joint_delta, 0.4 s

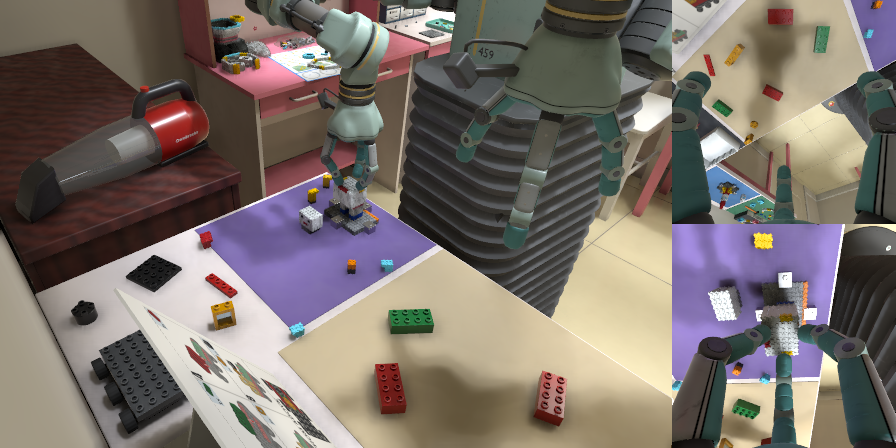R joints 91 24 -98 120 -123 100 92, 388 -61 100, 0 0 -100, -89 45 0, 30, tips 0 -24 150, 21 12 150, -19 11 149. L joints 121 53 -100 96 -116 128 -92, 472 325 320, 0 0 -100, 0 -100 0, 142, tips 0 82 147, 71 -41 147, -71 -41 147. Torso joints 304. Base. Camera 860 542 577, -47 -64 -61, -82 57 2

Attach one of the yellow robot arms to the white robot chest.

R516529505418582529418502t500500498i499499497m499501498 L501502501503500501501500 B500500500
